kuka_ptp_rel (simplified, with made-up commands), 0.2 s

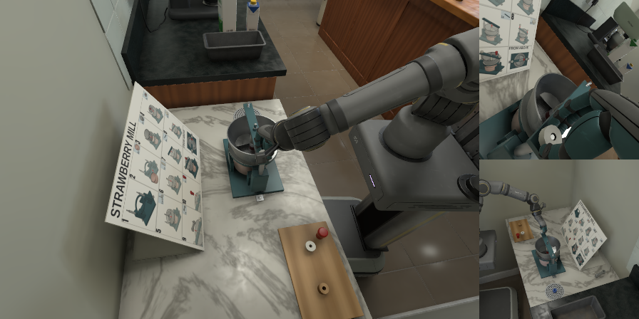R joints -57 33 -41 99 -19 58 102, 491 81 195, 1 1 -100, 33 -94 0, 20, tips 12 21 105, 20 54 105, 5 54 105. Torso joints 576. Base. Camera 566 455 666, -2 -60 -80, -100 0 3

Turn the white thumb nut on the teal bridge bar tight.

PTP_REL {A1 3.67, A2 6.23, A3 0.05, A4 -9.47, A5 7.08, A6 11.63, A7 8.09}
GRIP(6.2)
SET_thumb({thumb_x -1.6, thumb_y -12.7, thumb_z 3.8})
SET_index({index_x 1.1, index_y 6.4, index_z 1.6})
SET_middle({middle_x 0.6, middle_y 6.7, middle_z 2.7})
